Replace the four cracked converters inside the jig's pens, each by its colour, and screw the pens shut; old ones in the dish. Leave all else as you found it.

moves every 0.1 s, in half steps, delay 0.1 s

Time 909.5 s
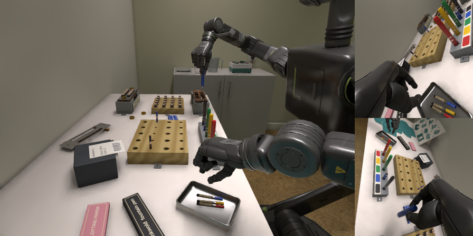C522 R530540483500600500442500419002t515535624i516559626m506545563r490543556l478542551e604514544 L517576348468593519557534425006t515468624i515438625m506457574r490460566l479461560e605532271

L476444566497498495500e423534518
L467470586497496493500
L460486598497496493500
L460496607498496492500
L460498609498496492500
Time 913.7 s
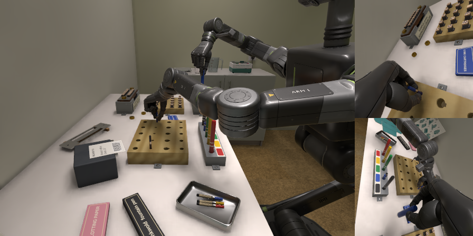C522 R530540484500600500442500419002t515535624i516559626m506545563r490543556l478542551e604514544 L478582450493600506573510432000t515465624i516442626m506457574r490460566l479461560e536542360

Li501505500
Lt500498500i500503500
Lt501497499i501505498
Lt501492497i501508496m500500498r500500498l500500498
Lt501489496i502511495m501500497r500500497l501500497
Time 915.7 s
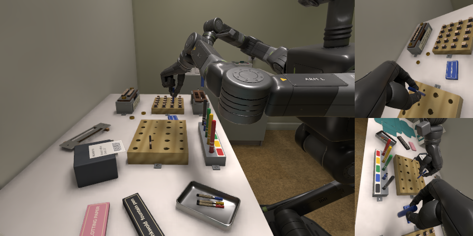C522 R530540484500600500442500419002t515535624i516559626m506545563r490543556l478542551e604514544 L496554446492599507573510432000t515462624i516445625m507455564r490458557l478459551e534528350

L599466471
L599478471e503484474
L595496471
L583516475
L562534482
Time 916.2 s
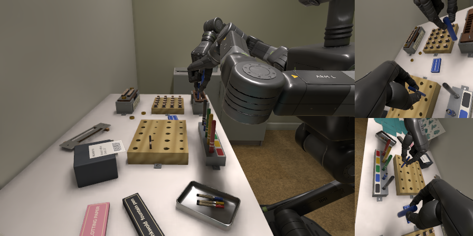C522 R530540484500600500442500419002t515535624i516559626m506545563r490543556l478542551e604514544 L523548438492599507573511432000t515462624i517445626m507455563r490458556l478458551e535525342

L535548490
L517554494
L507554497
L503546496
L502532499
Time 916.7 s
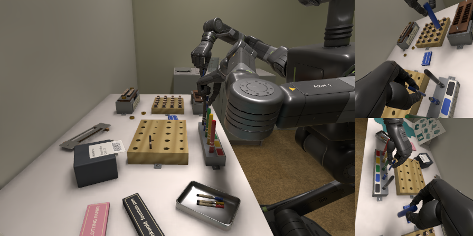C522 R529540484500600500442500419002t515535624i516559626m506545563r490543556l478542551e604514544 L529561436493600506573510432000t515462624i517445626m507455563r490458556l478458551e535532340

L502518499
hold
hold
L501498497
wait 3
L501500497
L501504497
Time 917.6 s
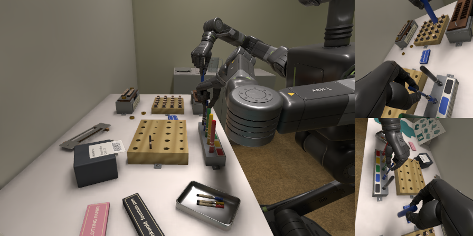C522 R530540484500600500442500419002t515535624i516559626m506545563r490543556l478542551e604514544 L529565436493600506573510432000t515462624i517445626m507455563r490458556l478458551e535535340

L501508497502500499500
L503508496
L503508496e499500498
L501508497
L502508499
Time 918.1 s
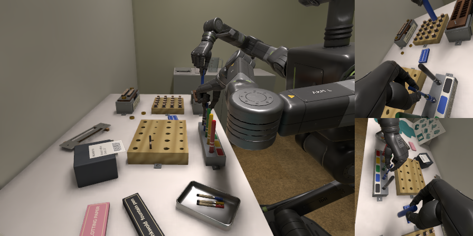C522 R530540484500600500442500419002t515535624i516559626m506545563r490543556l478542551e604514544 L529567436493600507573510432000t515462624i517445626m507455563r490458556l478458551e536537339

L502508499
L502508499t503490496r500499500
L501508497
L501506497
hold
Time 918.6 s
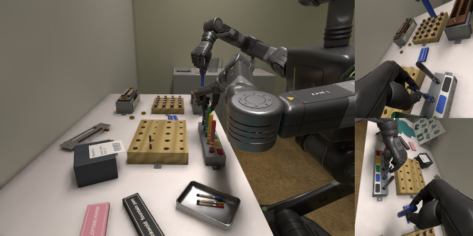C522 R530540484500600500442500419002t515535624i516559626m506545563r490543556l478542551e604514544 L529570436493600507573510432000t516462624i517445626m507455563r490457556l478458551e536538339

hold
hold
Lt500495498i500505498
Lt499500500i500501500
Lt500501500i500499500
Lt500501500i500498500
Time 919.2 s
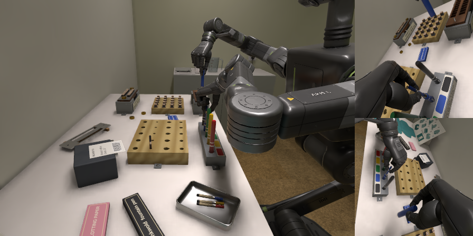C522 R530540484500600500442500419002t515535624i516559626m506545563r490543556l478542551e604514544 L529570436493600507573510432000t516463624i516445626m507455563r490457556l478458551e536538338

Lt501502500i500498500
Lt501502500i500497500
Lt501503500i500497500
Lt499502500i499496500m500502503r500502503l500502504
Lm500501503r500503504l500501503
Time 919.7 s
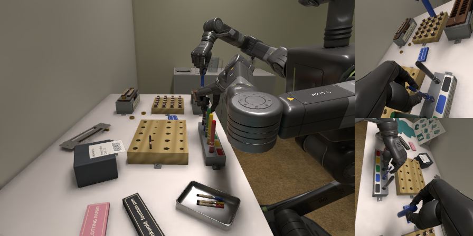C522 R530540484500600500442500419002t515535624i516559626m506545563r490543556l478542551e604514544 L529570436493600507573510432003t516466624i517441626m507455563r490457556l478458551e536538338

Lm500501507r500502506l501502506
Lm500500504
Ll500500503
L502492499m500500502r500500502l500500502
L502484499r500500502l500500502
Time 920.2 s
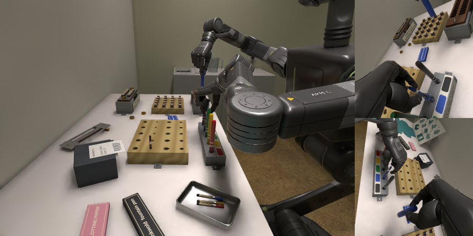C522 R530540484500600500442500419002t515535624i516559626m506545563r490543556l478542551e604514544 L529570436493600507573510432005t515467624i516438626m507456569r490459562l479461557e536538338

L502472499m500500502r500500502l501501502
L501460497m500500502r500500502
L501456497t500496501i501507500m500500504
L502464499
L502476499t500496500i501507499
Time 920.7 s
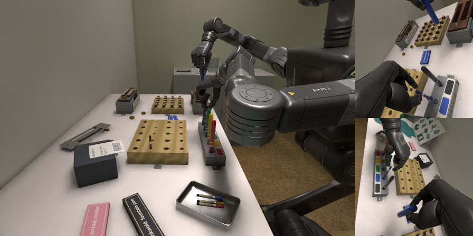C522 R530540484500600500442500419002t515535624i516559626m506545563r490543556l478542551e604514544 L529563436493600507573510432004t515467624i516439626m507457573r490460565l479461559e535534339

Lt499494500i500507499
Lt500494500
L503502496t500495500i500503500
L503504496t501496499i501505499m500500499
L502506499t500495498i501506498m500500498r500500499l500499499
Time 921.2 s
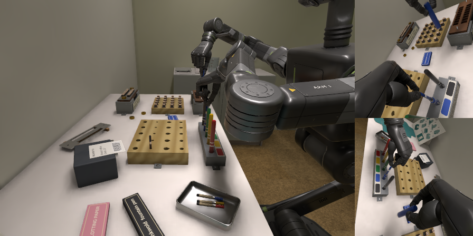C522 R530540484500600500442500419002t515535624i516559626m506545563r490543556l478542551e604514544 L529561436493600507573510432000t515460625i516448626m507456575r490460566l479461559e535533340

L502508499m500500497r500500498l500500498
L502510499t501494498m500500497r500500497l500500497
L503512496t501493498i501507498m500500497r500500497l500500498
L503514496t501492497i502509497m500500497r500500497l500499498
L503516496m500500497r500499498l500499498
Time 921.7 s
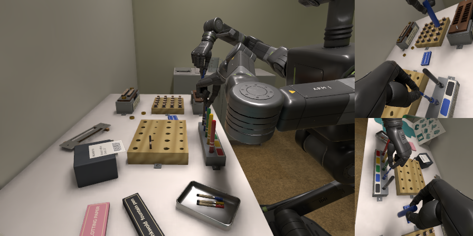C522 R530540484500600500442500419002t515535624i516559626m506545563r490543556l478542551e604514544 L529562436493599507573510432000t515459624i517448626m507456571r490460563l479461557e535534340

L501514497
L501514497497500499500i501509497m500500498r500499499
hold
Lt501492498
L503512496l500500499
L503500496
